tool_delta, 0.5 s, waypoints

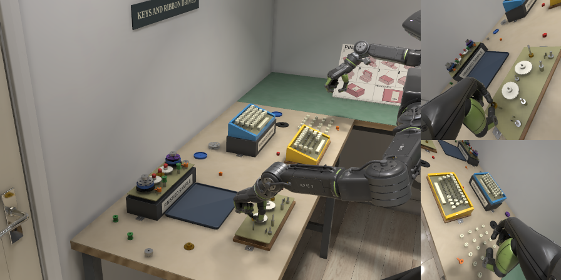R 565 692 2044, -1 100 0, -99 0 -12, 10, tips 17 29 106, 17 65 108, 6 43 74, -10 40 66, -21 39 59. L 125 801 1200, 0 100 1, 61 0 -79, 2, tips 16 -33 107, 19 -55 109, 6 -44 65, -10 -42 57, -22 -41 52. Base. Camera 1687, 0 41 91, 100 0 0

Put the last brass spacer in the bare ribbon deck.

R500500500500500500501t500500500i500500500m500500500r500500500l501500500 L500501501500500500510t501504499i499489499m500500506r500502506l500501503 B500500500
